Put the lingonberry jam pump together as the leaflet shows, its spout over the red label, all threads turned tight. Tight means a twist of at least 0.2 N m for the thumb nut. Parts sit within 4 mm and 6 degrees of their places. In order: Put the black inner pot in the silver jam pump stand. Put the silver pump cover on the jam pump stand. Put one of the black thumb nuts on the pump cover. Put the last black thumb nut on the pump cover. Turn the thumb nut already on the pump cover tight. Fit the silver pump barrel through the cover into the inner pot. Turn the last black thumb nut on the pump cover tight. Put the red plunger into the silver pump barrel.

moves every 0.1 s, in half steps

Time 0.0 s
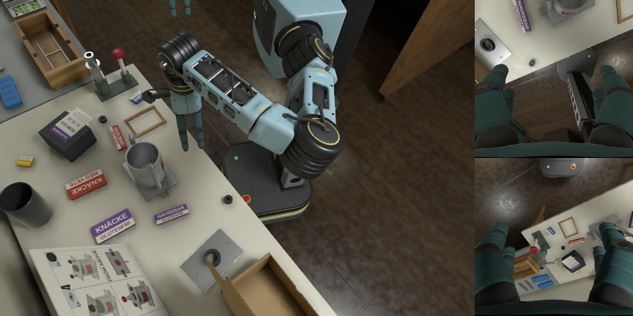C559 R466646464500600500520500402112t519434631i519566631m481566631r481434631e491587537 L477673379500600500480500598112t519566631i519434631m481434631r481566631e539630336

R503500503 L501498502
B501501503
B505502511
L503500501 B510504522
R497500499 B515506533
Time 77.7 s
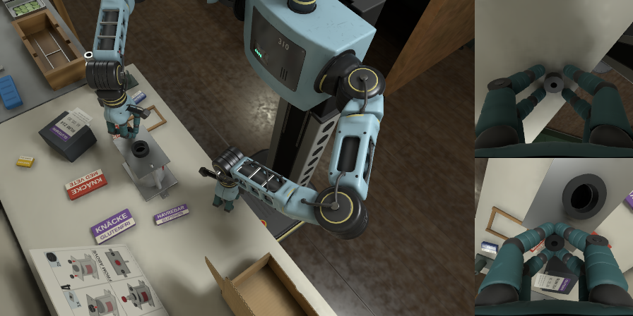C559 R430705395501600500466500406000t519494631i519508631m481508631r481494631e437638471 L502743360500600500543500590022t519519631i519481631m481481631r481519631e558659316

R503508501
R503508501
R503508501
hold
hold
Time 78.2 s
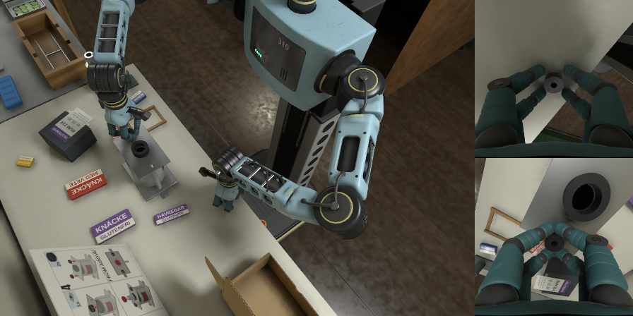C559 R430707395501600500466500406000t519494631i519507631m481508631r481494631e437639471 L502743360500600500543500590022t519519631i519481631m481481631r481519631e558659316

hold
R503502501500514500500t500505498i500492497m500492497r500509496
R503502501500536500500
R503502501500572500500i500492496m500491496
R503502501500604500500e501492497
R503500501500626500500
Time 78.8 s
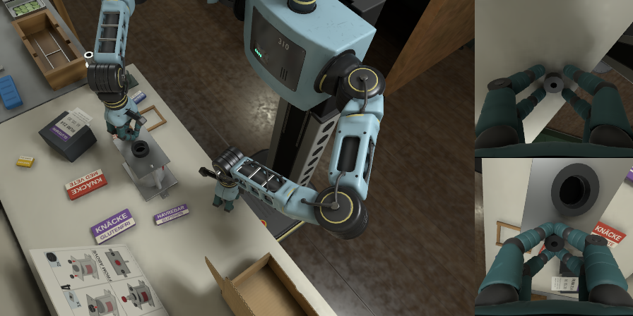C559 R430707395501600500438500422000t519494631i519506631m481508631r481496631e437639471 L502743360500600500543500590022t519519631i519481631m481481631r481519631e558659316

R503500501500636500500
R503500501500640500500
R503500501500640500500
R501500502500642500500
R501500502500642500500e501494497
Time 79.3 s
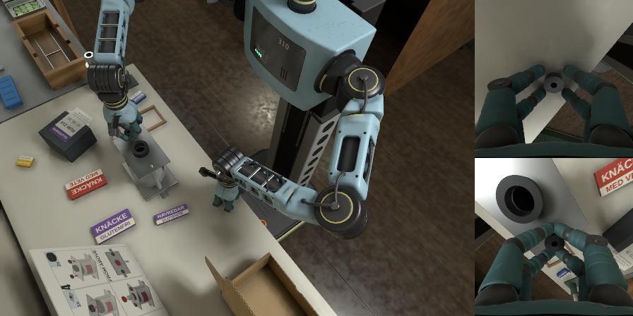C559 R430707395501600500400501507000t519494631i519506631m481508631r481496631e437638470 L502743360500600500543500590022t519519631i519481631m481481631r481519631e558659316

R501500504500642500500
R503500503500640500500
R503500503500640500500
R501500504500640500500e502490493
R501500504500642500500
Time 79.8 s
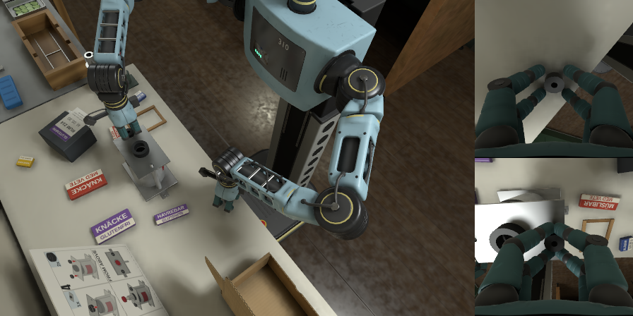C559 R430707395501600500452501588000t519494631i519506630m481508631r481496631e437636470 L502743360500600500543500590022t519519631i519481631m481481631r481519631e558659316

R503500503500642500500
R503500503500642500500
R503500503500640500500
R503500503500640500500
R503500503500640500500e502492493
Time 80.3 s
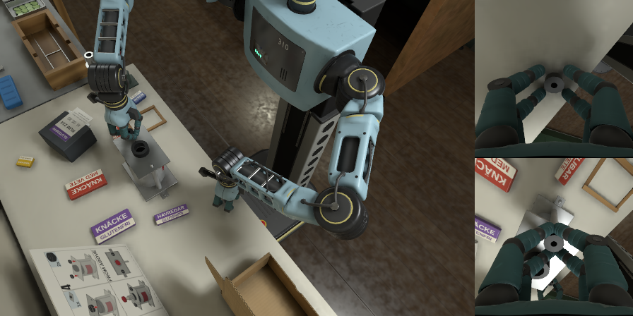C559 R430707395500600500547500588000t519494631i519506630m481508631r481496631e437635470 L502743360500600500543500590022t519519631i519481631m481481631r481519631e558659316

R503500503500642500500
R503500503499642498500
R503500503499642498500
R503500503499640498500e503488490
R501500502502640499500
